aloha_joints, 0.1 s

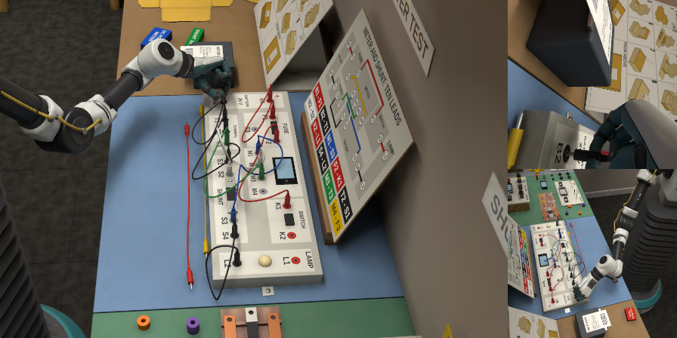R joints 24 18 63 -31 -50 7, 553 -523 61, -6 -68 -73, 98 -17 7, 0, tips 16 36 106, 18 57 108, 7 45 63, -10 43 55, -22 41 51. Torso joints 462. Base. Camera -770 -922 1131, 70 17 -69, 27 -96 3
[0.423, 0.322, 1.094, -0.538, -0.868, 0.115, 0.00, 0.016, 0.036, 0.106, 0.018, 0.057, 0.108, 0.007, 0.045, 0.063, -0.010, 0.043, 0.055, -0.022, 0.041, 0.051, 0.462, 0.000, 0.000, 0.000]

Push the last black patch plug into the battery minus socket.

[0.418, 0.317, 1.087, -0.567, -0.855, 0.143, 0.00, 0.021, 0.058, 0.092, 0.023, 0.036, 0.093, 0.007, 0.045, 0.063, -0.011, 0.044, 0.056, -0.021, 0.041, 0.051, 0.462, 0.000, 0.000, 0.000]
